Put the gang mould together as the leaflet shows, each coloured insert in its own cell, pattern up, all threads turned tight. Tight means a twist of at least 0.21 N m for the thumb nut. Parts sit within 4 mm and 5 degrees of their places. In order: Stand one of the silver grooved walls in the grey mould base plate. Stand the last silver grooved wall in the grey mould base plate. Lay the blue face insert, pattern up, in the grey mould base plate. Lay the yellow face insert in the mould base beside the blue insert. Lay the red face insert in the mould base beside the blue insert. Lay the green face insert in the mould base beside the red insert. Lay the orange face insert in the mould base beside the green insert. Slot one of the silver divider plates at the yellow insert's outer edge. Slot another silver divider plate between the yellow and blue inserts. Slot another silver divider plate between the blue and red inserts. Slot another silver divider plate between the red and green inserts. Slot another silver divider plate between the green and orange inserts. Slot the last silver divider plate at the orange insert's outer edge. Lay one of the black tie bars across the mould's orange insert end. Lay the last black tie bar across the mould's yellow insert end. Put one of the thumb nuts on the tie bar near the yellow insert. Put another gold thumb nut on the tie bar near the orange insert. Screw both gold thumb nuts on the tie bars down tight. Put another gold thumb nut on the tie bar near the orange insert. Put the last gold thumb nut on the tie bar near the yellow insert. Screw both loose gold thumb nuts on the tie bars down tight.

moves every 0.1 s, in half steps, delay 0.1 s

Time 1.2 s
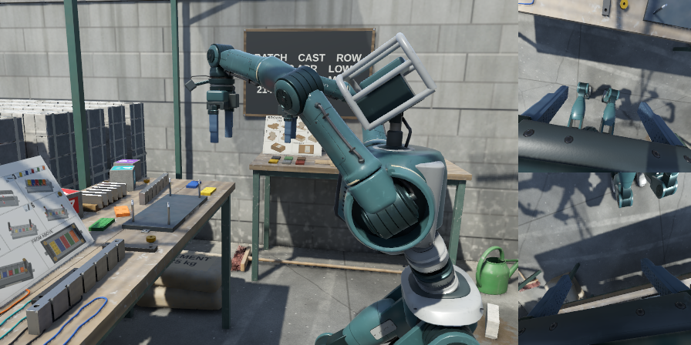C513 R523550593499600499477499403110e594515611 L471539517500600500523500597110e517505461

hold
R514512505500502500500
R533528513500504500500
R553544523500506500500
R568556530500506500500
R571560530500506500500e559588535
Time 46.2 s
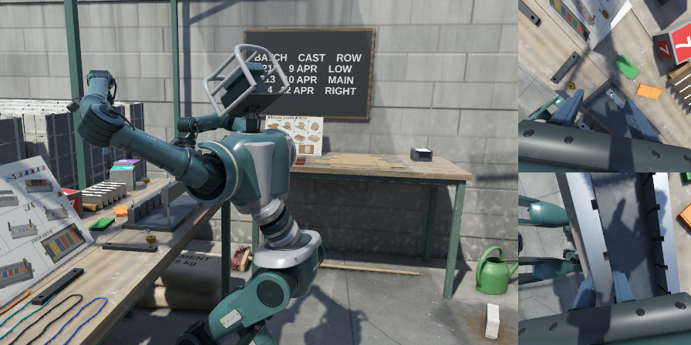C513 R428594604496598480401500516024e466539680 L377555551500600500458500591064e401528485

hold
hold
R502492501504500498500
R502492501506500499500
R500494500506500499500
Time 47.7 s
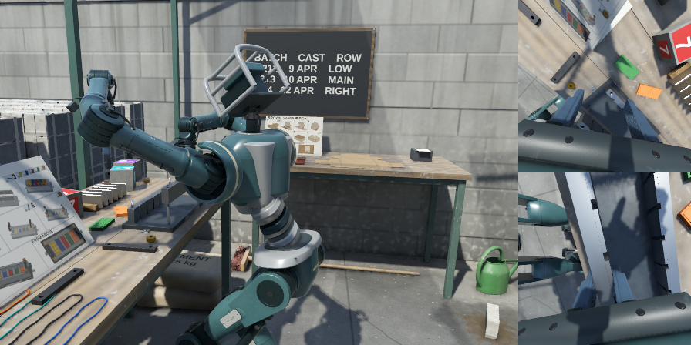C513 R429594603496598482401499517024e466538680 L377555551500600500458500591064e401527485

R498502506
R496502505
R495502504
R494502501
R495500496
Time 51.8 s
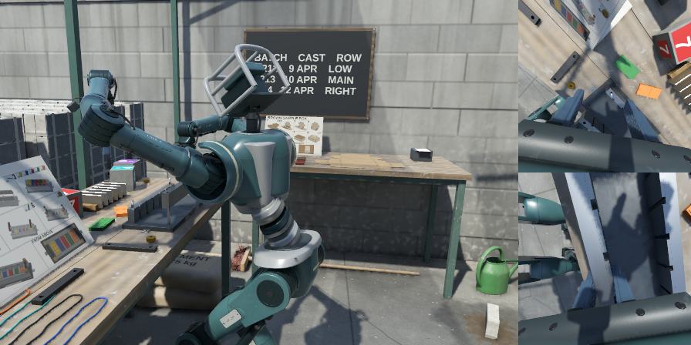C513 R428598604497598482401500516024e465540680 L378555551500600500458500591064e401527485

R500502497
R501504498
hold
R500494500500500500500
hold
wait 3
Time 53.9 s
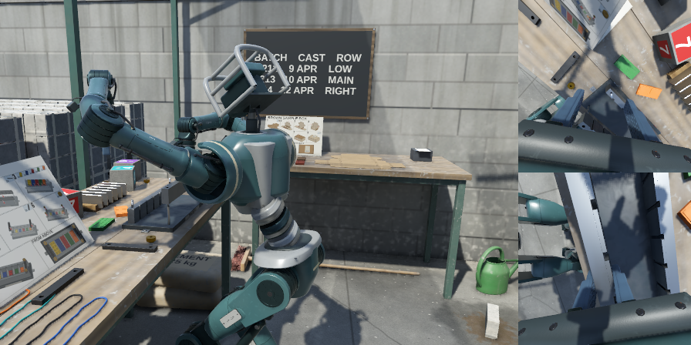C513 R428594604497598482401499516024e466539680 L377555551500600500458500591064e401527485

R501496493
R502496494
R505498494
R505498496
R506496499
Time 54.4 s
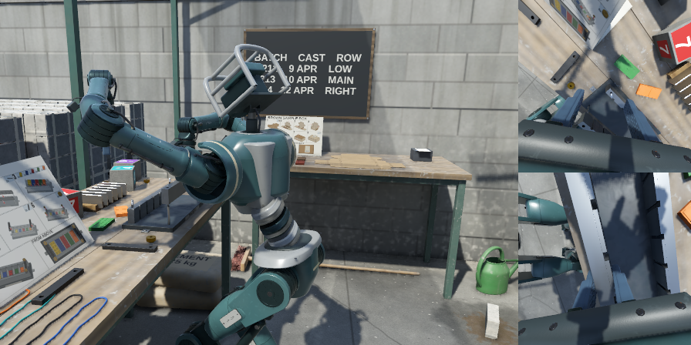C513 R428594604496598482401499516024e466539680 L377555551500600500458500591064e401527485

R503494502
R502494504
R499494504
R498494503
R496494502
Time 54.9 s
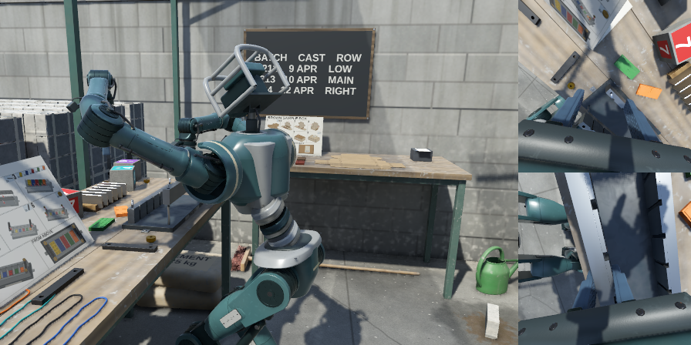C513 R428595605496598482401499516024e466539681 L377555551500600500458500591064e401527485

R496494499
R495494496
R496494495
R496494495
R499494494
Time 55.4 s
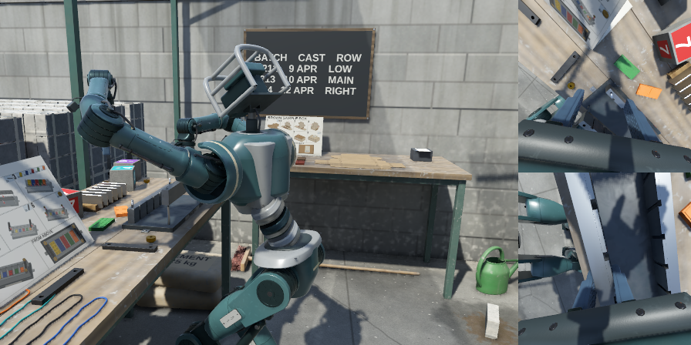C513 R428595604497598482401500516024e465540680 L377555551500600500458500591064e401527485

hold
R502494494
R502496497
R501498498
R500496500
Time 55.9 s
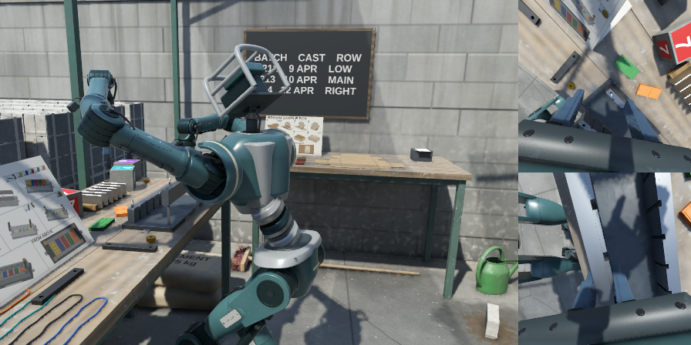C513 R428595604496598482401499516024e466540680 L377555551500600500458500591064e401527485

R500494500
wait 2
R501496498
R501500498
R501502498
hold
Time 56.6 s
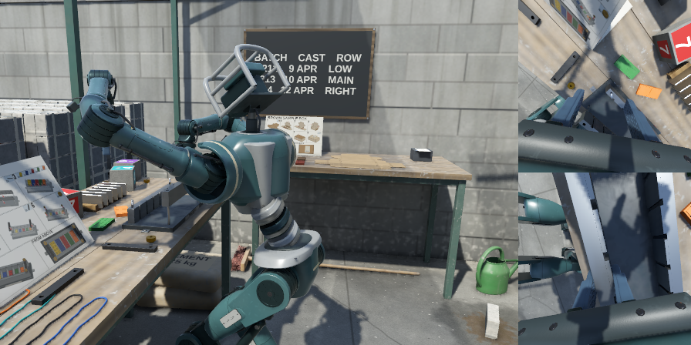C513 R428597604496598482401499516024e465540680 L377555551500600500458500591064e401527485

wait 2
R500494500
R502498501
R502502501
R502500501
R500496500
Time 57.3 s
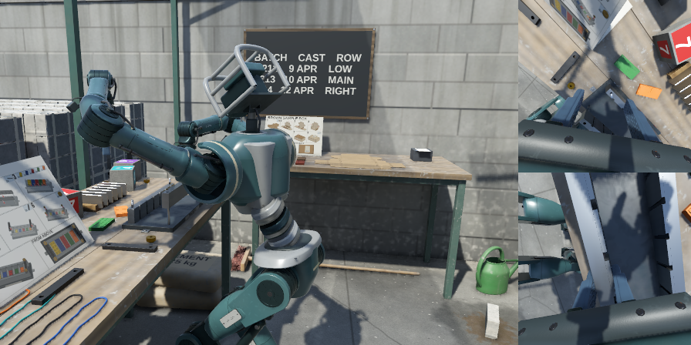C513 R428598604496598482401499516024e465541681 L377555551500600500458500591064e401527485

hold
R501494498
R503494500
hold
R503492502
hold
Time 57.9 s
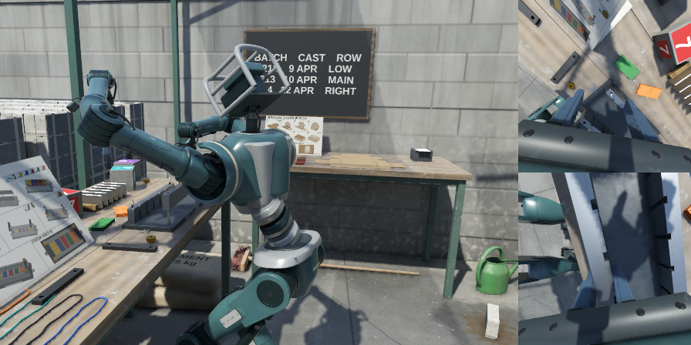C513 R428599604496598482401499516024e465541681 L377555551500600500458500591064e401527485

R500494503
hold
R499494502
R497492500
hold
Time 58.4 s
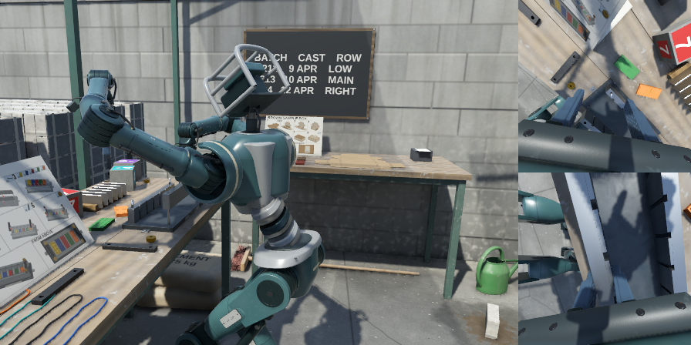C513 R428599605497598482401499516024e466542681 L377555551500600500458500591064e401527485

R498494499
R500494497
R501494496
hold
hold
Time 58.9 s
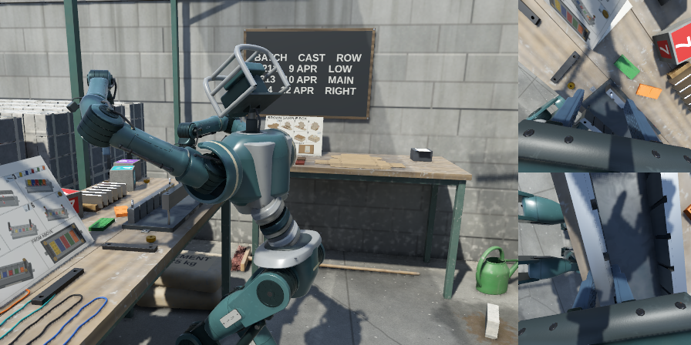C513 R428599604497598482401500516024e465542681 L377555551500600500458500591064e401527485

R502494501
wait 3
R500496500
R500500500
R502502501
R502500501
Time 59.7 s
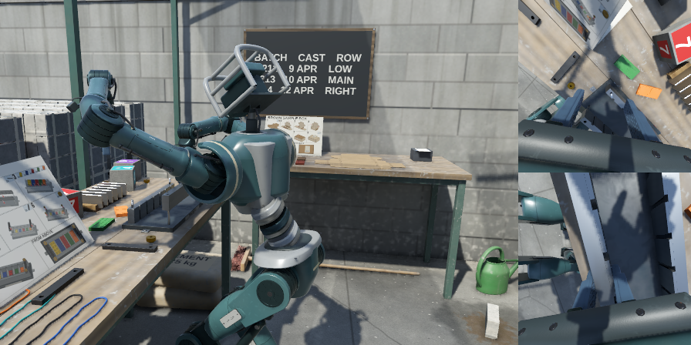C513 R428600604496598482401499516024e465542681 L377555551500600500458500591064e401527485

R500498500
hold
hold
R500496500
R500514500
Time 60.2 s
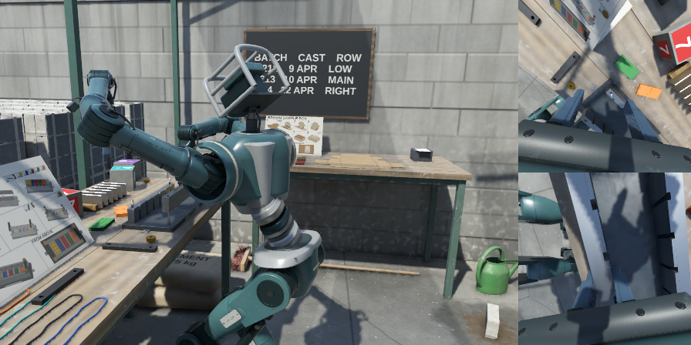C513 R428601605497598482401499516024e465543681 L377555551500600500458500591064e401527485

R502534501e496512499
R502544501502500501500e494516501
R500540500e493518499
R502528501e496512499
R502514501e498506499
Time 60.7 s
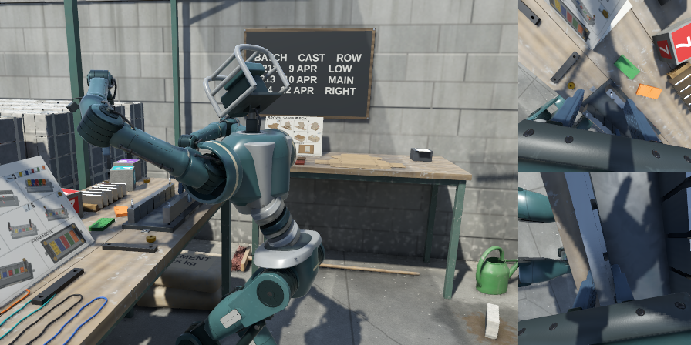C513 R428612605496598483401499516024e463548681 L377555551500600500458500591064e401527485

R503502500e500502500
R502502501500500500500e500504500
Re500504500
hold
R501508498500500500540
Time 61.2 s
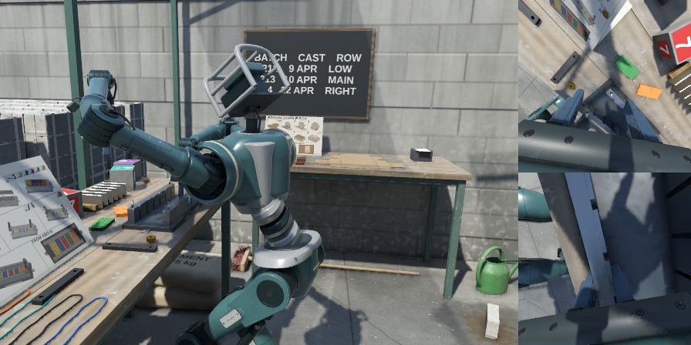C513 R428613605496598482401499516024e463548681 L377555551500600500458500591064e401527485

R500504500
R500500500
R500494500
R500490500
R500470500
